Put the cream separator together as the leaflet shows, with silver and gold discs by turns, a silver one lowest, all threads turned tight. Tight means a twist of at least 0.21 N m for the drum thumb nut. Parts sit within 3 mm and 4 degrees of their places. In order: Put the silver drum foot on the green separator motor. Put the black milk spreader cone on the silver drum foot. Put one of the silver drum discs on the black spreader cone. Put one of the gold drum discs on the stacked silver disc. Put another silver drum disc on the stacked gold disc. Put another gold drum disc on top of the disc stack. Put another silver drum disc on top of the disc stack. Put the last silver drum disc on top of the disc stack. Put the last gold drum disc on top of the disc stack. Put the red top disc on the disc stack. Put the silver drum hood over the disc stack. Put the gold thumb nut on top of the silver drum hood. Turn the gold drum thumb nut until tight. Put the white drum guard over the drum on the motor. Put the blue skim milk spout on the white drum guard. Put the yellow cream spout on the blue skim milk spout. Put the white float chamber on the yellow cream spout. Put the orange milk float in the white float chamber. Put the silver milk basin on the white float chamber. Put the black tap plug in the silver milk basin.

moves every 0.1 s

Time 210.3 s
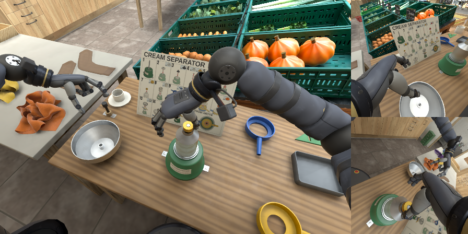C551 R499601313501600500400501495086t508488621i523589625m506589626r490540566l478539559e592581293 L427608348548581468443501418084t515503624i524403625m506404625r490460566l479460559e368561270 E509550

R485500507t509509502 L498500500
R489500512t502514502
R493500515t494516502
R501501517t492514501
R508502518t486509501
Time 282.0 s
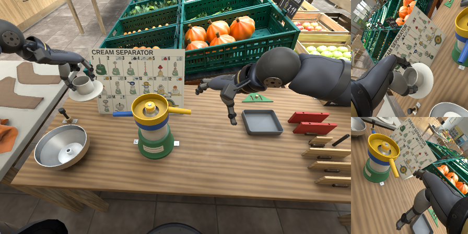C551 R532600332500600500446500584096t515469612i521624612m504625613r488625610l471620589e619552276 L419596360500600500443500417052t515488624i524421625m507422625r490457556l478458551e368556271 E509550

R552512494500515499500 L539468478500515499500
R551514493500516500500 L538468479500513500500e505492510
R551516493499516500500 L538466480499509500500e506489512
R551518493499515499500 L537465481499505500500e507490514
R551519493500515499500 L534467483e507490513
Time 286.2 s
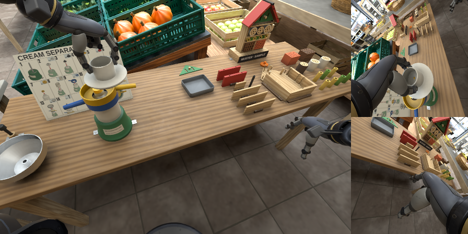C551 R605628322499600500505500600096t515488623i524606624m506606625r490540567l479539560e638560227 L449568345500600500428500431052t514488624i524422625m506422625r490457556l478458551e374548282 E509550

B528501474
B538500462
B546499451
R502502501 L503500503 B554498444
B560498440
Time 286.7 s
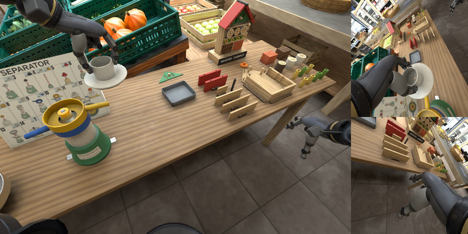C551 R605628321500600500506500600096t515488623i524606624m506606625r490540567l479539560e639560227 L449568345501600500428501431052t514488624i524422625m506422625r490457556l478458551e374548281 E509550

R501501500 L501500501 B564497436
B567496432
L502500500500501501500 B568496431
B567496433
L501499500500500500500 B564496436
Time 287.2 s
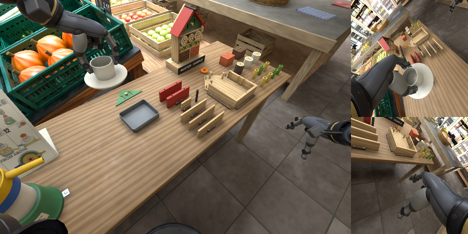C551 R605628321500600499506501600096t515488623i524606624m506606625r490540567l479539560e638560226 L449568345500600500427500431052t514488624i524422625m506422625r490457556l478458551e374548281 E509550

B559496441
B552497448
B545498457
B536498466
R499498499 L499499497 B526499475
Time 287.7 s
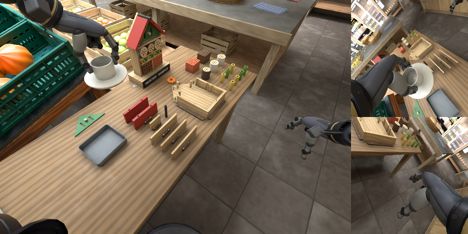C551 R605628321499600499506501600096t515488623i524606624m506606625r490540567l479539560e638560226 L449568345500600500428500431052t514488624i524422625m506422625r490457556l478458551e374548281 E509550

B515499486
R498498499 L498498496 B505499498
L497498496 B500499506
B499499515
B499499523
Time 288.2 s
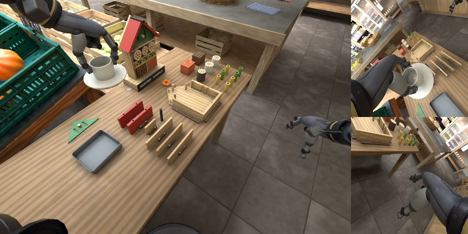C551 R605628322500600500506500600096t515488623i524606624m506606625r490540567l479539560e638560228 L449568345500600500428500431052t514488624i524422625m506422625r490457556l478458551e374548282 E509550

B500499531
R499500501 B500499538
L499500499500499500500 B500499545
B500499552
L498499499 B500499558
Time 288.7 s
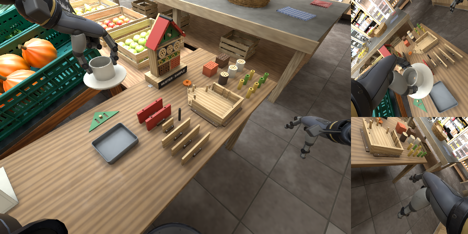C551 R605628322499600499506501600096t515488623i524606624m506606625r490540567l479539560e638560227 L449568345500600500428500430052t514488624i524422625m506422625r490457556l478458551e374548281 E509550

R499500501 B499499563
B499499568
Lt502477497 B500499572
B500499576
B500499579
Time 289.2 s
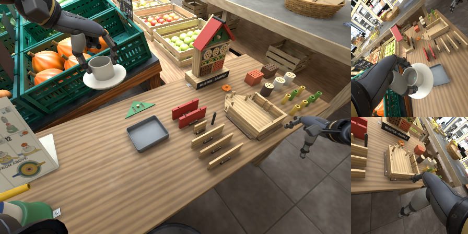C551 R604628322500600499506501600096t515488623i524606624m506606625r490540567l479539560e638560228 L448568345500600500428500430052t515489624i524422625m506422625r490457556l478458551e374548281 E509550

L499500499 B500499582
B500499583
B500499584
B500499583
B500499583
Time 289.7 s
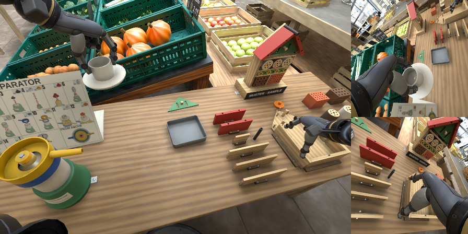C551 R604628322500600499506501600096t515488623i524606624m506606625r490540567l479539560e638560228 L448568345500600500428500430052t515489624i524422625m506422625r490457556l478458551e374548280 E509550

B500499581
B501499578
B501499575
L501499500 B500499572
B500499567
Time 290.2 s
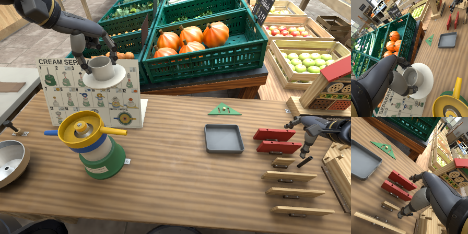C551 R604628322500600499506501600096t515488623i524606624m506606625r490540567l479539560e638560227 L448568345500600500428500430052t515489624i524422625m506422625r490457556l478458551e373548280 E509550

B500499560
B501499554
L501500500 B501499548
R501500499 B501498542
L501500500 B500498535
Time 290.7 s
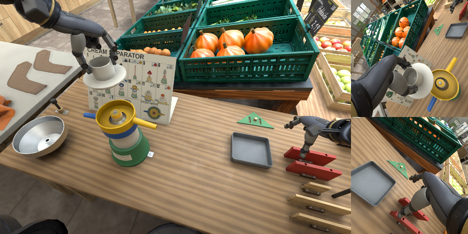C551 R604628322500600499506501600096t515488623i524606624m506606625r490540567l479539560e638560227 L448568345500600500428500430052t515489624i524422625m506422625r490457556l478458551e374548281 E509550

R501500499 B500498527
L501499499 B500498518
B501498510
R501501499 L502500501
hold
